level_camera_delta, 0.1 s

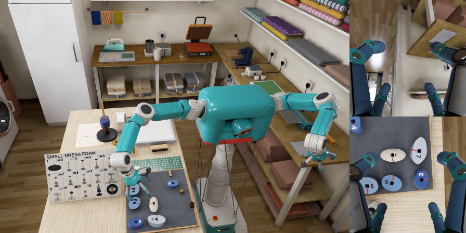R -127 1026 786, 36 93 3, -61 25 -75, 105, tips 0 -60 123, 60 0 123, 0 59 124, -60 0 123. L 739 882 882, 54 77 33, -83 44 34, 84, tips 0 48 123, 49 0 123, 0 -49 123, -49 0 123. Base. Camera 1257, 2 60 80, 100 -4 0

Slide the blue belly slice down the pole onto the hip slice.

R500500501500500500501t500500500i500500500m500500500r500500500 L500500501500500500501i500500500m500500500r500500500 B534500500
